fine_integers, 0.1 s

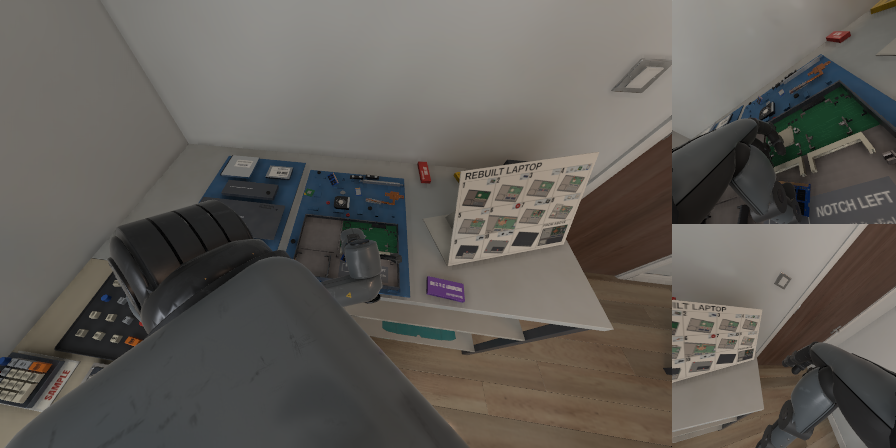R 582 -242 429, 0 0 -100, 100 0 0, 96, tips 17 -13 122, 29 106 123, 6 107 125, -18 107 121. L 373 264 30, 3 4 -100, -57 -82 -5, 24, tips 17 -18 108, 26 -73 109, 6 -44 75, -13 -40 67. Base. Head 48 55. Camera 99 53 661, 39 43 -82, 74 -68 0
58178,-24159,42941,-22203,-22215,5,9600,1685,-1271,12193,2906,10597,12349,560,10701,12461,-1797,10680,12108,37293,26414,2970,-29500,9239,-213,2370,1732,-1803,10790,2635,-7283,10864,560,-4363,7471,-1307,-3983,6662,0,0,0,8291,9545

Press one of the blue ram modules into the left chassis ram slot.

58155,-24166,42964,-22205,-22217,0,9600,1682,-1267,12195,2905,10593,12351,560,10697,12462,-1797,10676,12109,36852,26615,3682,-28314,10349,-770,1676,1736,-2204,10720,2580,-7030,10816,560,-4357,7499,-1326,-3982,6673,0,2,0,8280,9541
